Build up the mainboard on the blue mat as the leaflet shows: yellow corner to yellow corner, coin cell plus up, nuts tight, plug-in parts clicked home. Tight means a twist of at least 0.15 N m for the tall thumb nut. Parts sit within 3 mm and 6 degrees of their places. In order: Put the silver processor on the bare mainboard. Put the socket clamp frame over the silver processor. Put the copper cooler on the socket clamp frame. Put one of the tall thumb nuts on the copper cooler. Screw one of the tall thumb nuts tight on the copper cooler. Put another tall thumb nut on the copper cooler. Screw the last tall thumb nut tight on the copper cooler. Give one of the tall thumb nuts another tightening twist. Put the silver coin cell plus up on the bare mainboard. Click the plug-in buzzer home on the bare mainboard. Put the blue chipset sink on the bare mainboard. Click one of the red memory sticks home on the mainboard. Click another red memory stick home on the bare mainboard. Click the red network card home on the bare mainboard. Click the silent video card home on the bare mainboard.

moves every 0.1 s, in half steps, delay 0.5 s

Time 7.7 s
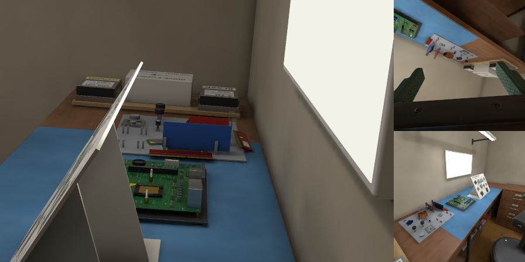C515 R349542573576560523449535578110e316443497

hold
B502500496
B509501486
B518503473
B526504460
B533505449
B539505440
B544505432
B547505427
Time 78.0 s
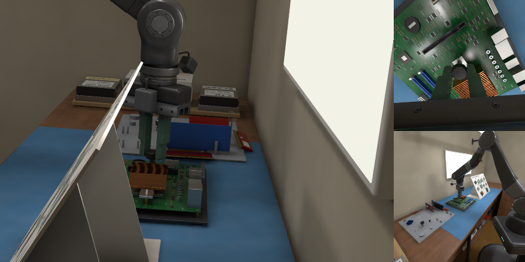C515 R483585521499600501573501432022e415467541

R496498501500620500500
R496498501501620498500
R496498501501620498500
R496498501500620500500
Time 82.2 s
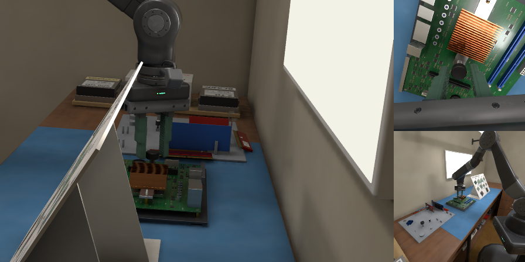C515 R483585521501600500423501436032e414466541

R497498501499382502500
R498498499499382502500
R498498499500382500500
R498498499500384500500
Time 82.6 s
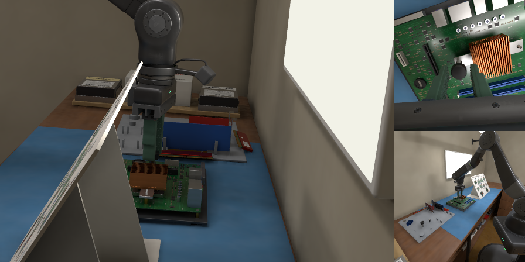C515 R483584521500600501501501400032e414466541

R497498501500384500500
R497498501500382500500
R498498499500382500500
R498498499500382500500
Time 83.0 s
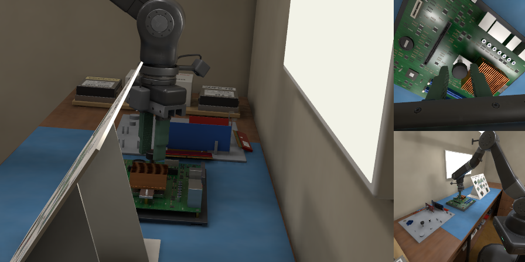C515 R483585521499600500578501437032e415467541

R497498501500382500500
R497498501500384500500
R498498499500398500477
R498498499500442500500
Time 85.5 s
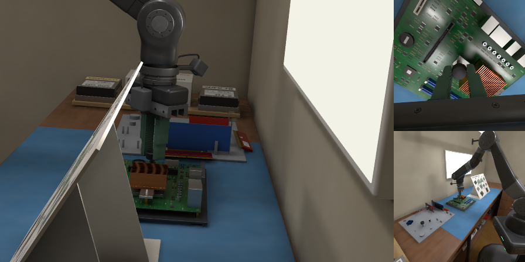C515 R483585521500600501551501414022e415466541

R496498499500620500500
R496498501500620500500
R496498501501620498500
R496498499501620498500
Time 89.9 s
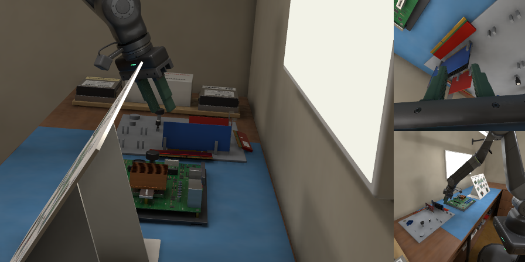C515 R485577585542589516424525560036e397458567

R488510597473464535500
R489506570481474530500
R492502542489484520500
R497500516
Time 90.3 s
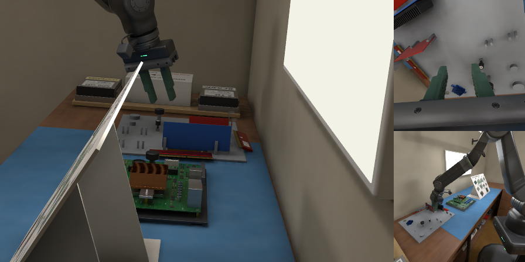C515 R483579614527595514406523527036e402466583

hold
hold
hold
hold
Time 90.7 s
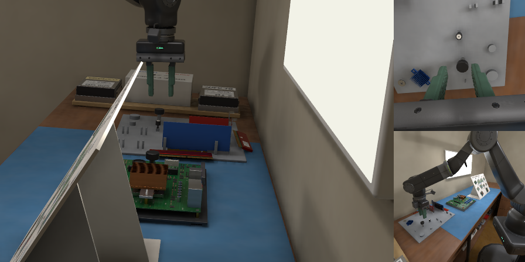C515 R481581633502600500400502501036e409478596

hold
R499500497
hold
R501498498
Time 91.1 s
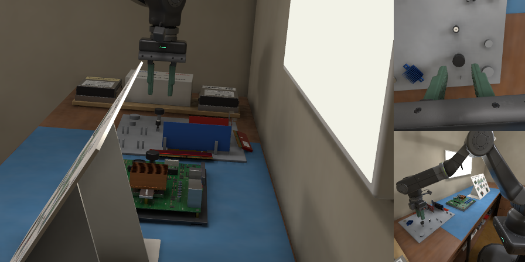C515 R481581634500600499400500499036e409478596

hold
R499502497
R498526499
R500550500
R500554500
R500538500
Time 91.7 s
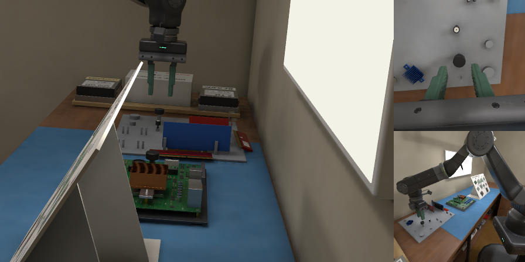C515 R481581634500600499400500500036e409478596

R499520497
hold
hold
hold
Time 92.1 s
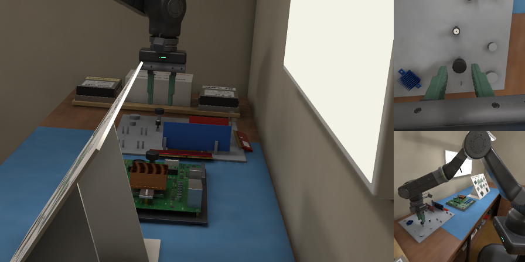C515 R481590634500600499400500500036e411482598

hold
R498498499502500501473
hold
hold
hold
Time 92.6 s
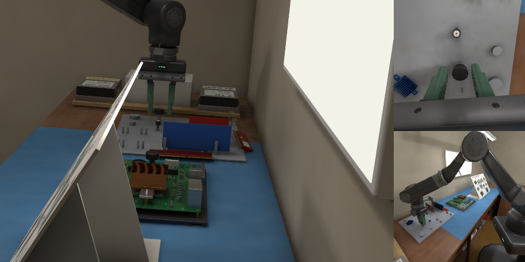C515 R481592634500600499400500500036e412483598

hold
hold
hold
hold
R498470499
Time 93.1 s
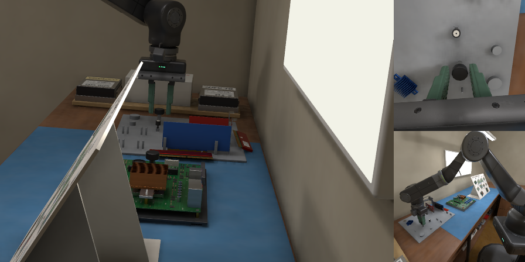C515 R481592634500600500400500500023e412483598

R499442496
R500418481500504500500
R499414460500510500500
R500432426500518500500
R500458396500524500500
R501476380500528500500
R501484374498530499500
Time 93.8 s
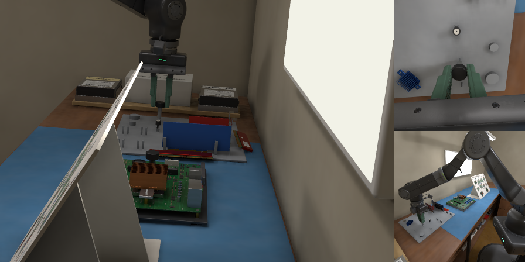C515 R481584634500600500400500500022e409478595

R502488372498530499500
R501490374500530500500
R499492373500530500500
R500494371497530501500
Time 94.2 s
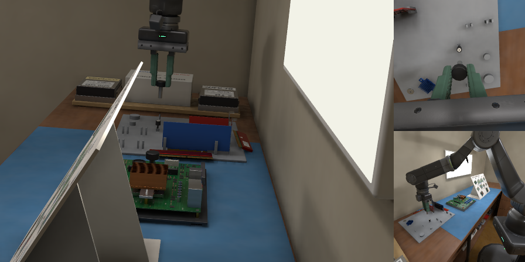C515 R481572616500600501401500515022e406468582

R502496372497532501500
R501498374500532500500
R499498373500530500500
R499498373498530499500
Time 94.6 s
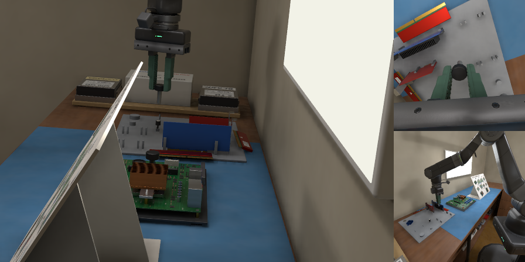C515 R482570588500600501407500537022e404462569

R501500374498530499500
R501502374498530499500
R499504373500530500500
R499506373500530500500
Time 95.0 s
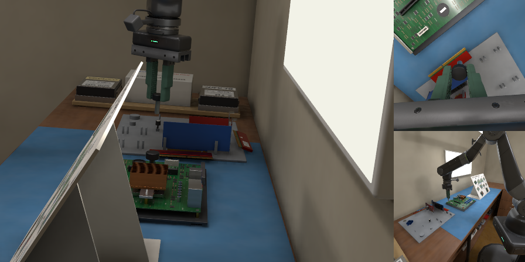C515 R482569560500600501418499558022e404460556

R499508373498530499500
R500510377498530499500
R500516390498526499500
R499524411498522499500
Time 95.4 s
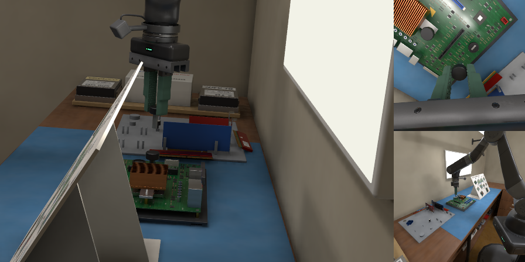C515 R483570532500600500434500575022e407460545

R499538447498514499500
R500544477500506500500
R499530496
R498510499
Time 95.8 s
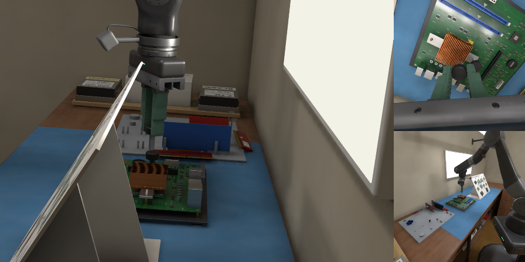C515 R483572505500600501452499588022e411464532

hold
hold
hold
hold
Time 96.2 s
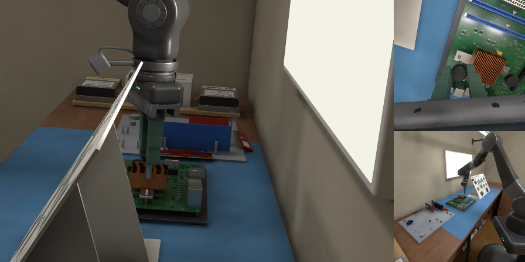C515 R483580494500600501460499592022e415468528

R497496503
hold
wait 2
R497502501
R497506501
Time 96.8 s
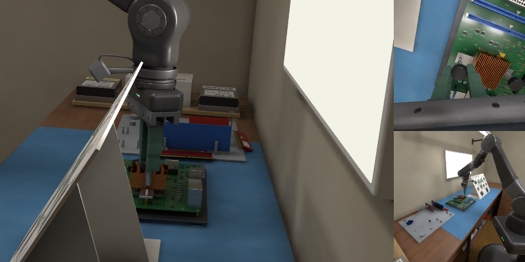C515 R483581495500600501460499592022e415468528

R497508501
R497508501
R496510501
R496510501
R497498501
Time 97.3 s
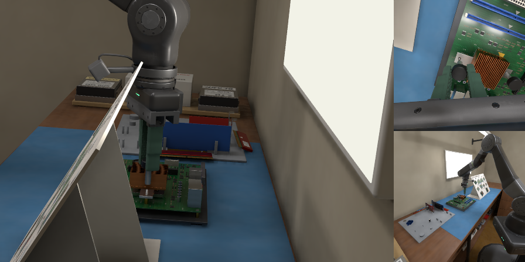C515 R483581495500600501460499592022e415468528

hold
hold
hold
hold
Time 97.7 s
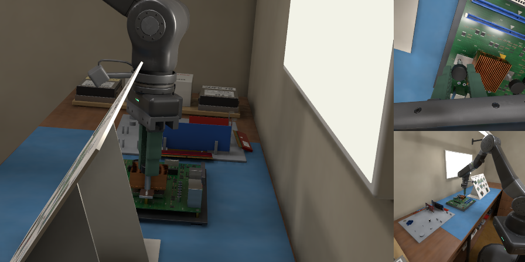C515 R483583495500600501460500592022e416469528

hold
R497500501
R498502499
hold
R498504499
R497504501498500499500
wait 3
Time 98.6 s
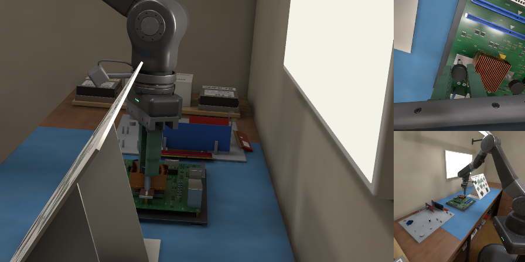C515 R483583495500600501460499592022e416469528

hold
R498506499
R497506501
hold
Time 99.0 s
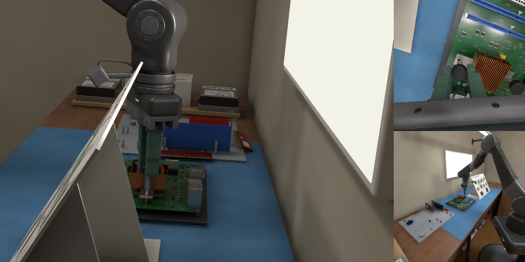C515 R483583495500600500460500592022e416469528

R498504499
hold
R496506501
hold
R495504502
R496504505
R499506504
hold
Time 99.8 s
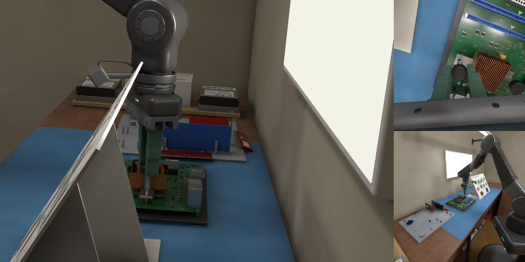C515 R483583495500600500460500592022e416469528

R501504504
R501504503
R502506501
hold
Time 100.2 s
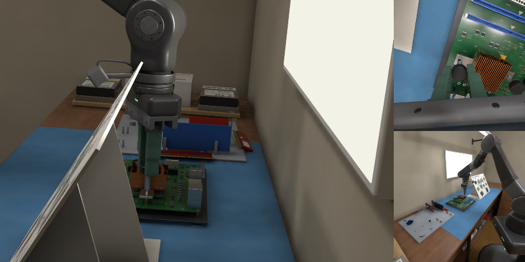C515 R483583495501600499460501592022e416469528

R499504497
R495504496
R496506494
R493506496
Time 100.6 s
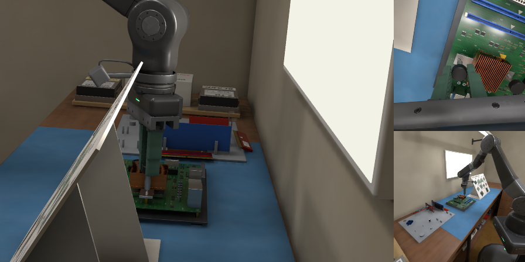C515 R483583495500600500460500592022e416469528

hold
R497498501
R499500502
R499504502
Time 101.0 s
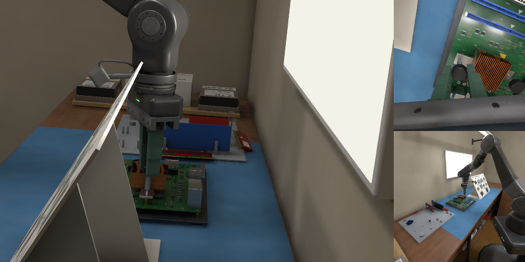C515 R483584494500600500460500592022e416469528

R497506501
R498506499
hold
R498508499
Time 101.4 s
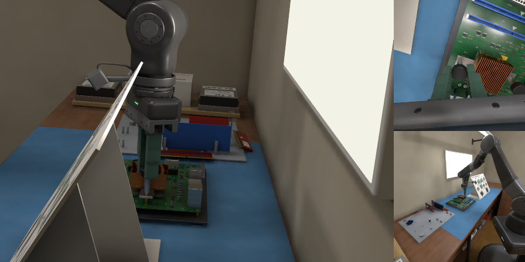C515 R483584494500600500460500592022e416469528

R497508501
R497506501502502501500
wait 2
R497498501
hold
